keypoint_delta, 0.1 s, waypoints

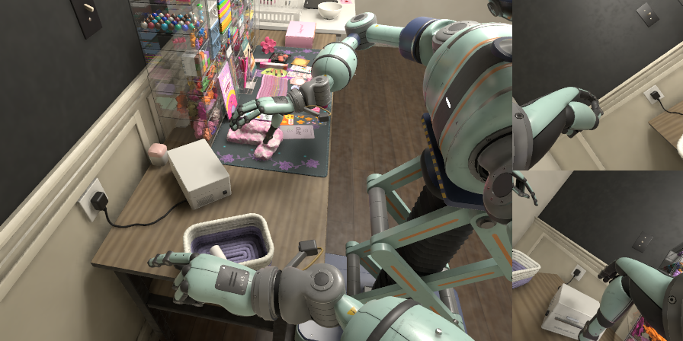R -20 557 699, -60 78 -18, -74 -63 -22, 96, tips 15 -10 123, 21 104 125, 4 105 125, -12 104 122. L -115 480 222, -60 79 11, 78 61 -15, 0, tips 33 -78 94, 29 -110 121, 5 -41 64, -10 -37 59. Camera 731, -1 71 71, 100 1 0

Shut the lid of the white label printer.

R516492505494499498497495499t501498499i500502499m500502500r500502500 L499499499507505501499500502i500500500m500500500r500500500
